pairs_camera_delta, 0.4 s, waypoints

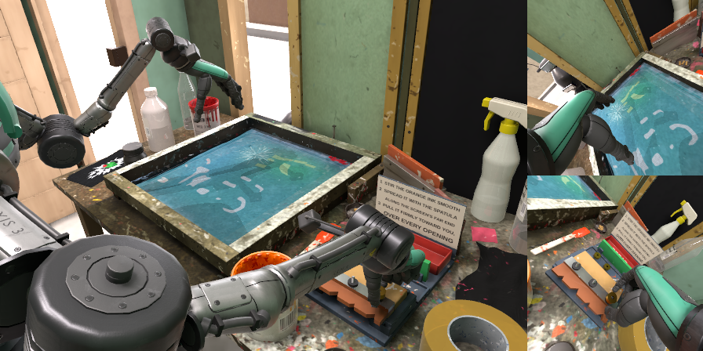R 190 188 676, 6 86 51, 52 -46 72, 18, tips 15 24 124, 15 71 126, 6 43 73, -10 41 64, -22 40 57. L -107 -155 988, 7 86 51, -81 34 -48, 96, tips 15 12 123, 21 -106 124, 4 -106 125, -13 -107 122, -28 -104 102. Base. Camera 597, -7 -86 -51

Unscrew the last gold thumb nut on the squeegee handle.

R: position x=+1 y=+1 z=+1 rotation rx=+2.1 ry=+26.7 rz=+16.1 grip=+1 thumb thumb_x=-1 thumb_y=+0 thumb_z=+0 index index_x=+0 index_y=-1 index_z=+0 middle middle_x=+0 middle_y=+0 middle_z=+1 ring ring_x=+0 ring_y=-1 ring_z=+2 little little_x=+1 little_y=+0 little_z=+1 | L: position x=+0 y=+0 z=+0 | base forward=+0 left=+0 turn_left=+0.0
